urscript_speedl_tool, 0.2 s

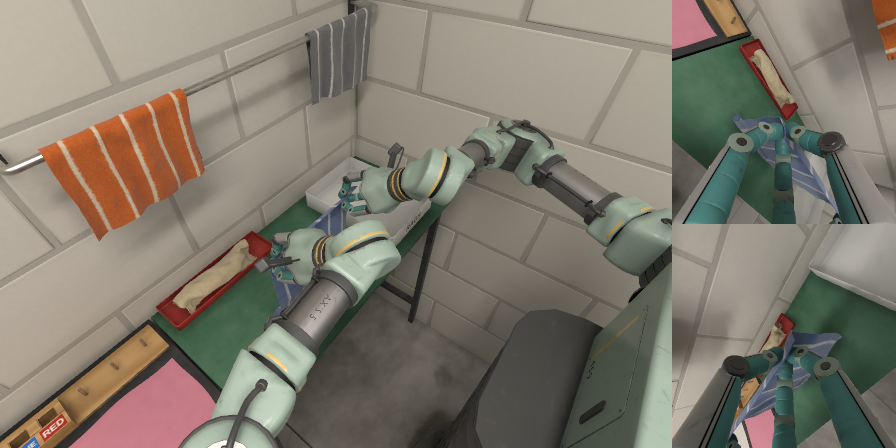R 8 516 578, -62 61 49, 48 79 -38, 0, tips 0 -8 147, 6 4 148, -2 2 145. L -118 517 419, -62 62 49, -49 -78 38, 0, tips 0 8 148, 6 -4 147, -5 -4 148. Base. Camera 1625, -2 72 70, 100 3 0

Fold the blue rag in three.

speedl(in_tool([0.003, 0.065, -0.068, -0.03, 0.00, 0.00]), a=5) # right
rq_move(166) # right
set_thumb([0.000, 0.000, 0.000]) # right
set_index([0.000, 0.000, 0.000]) # right
set_middle([0.000, 0.000, 0.000]) # right
speedl(in_tool([-0.004, -0.061, -0.067, 0.07, -0.02, 0.01]), a=5) # left
rq_move(163) # left
set_thumb([0.000, 0.000, 0.000]) # left
set_index([0.000, 0.000, 0.000]) # left
set_middle([0.000, 0.000, 0.000]) # left
set_base([0.000, 0.000, 0.00])
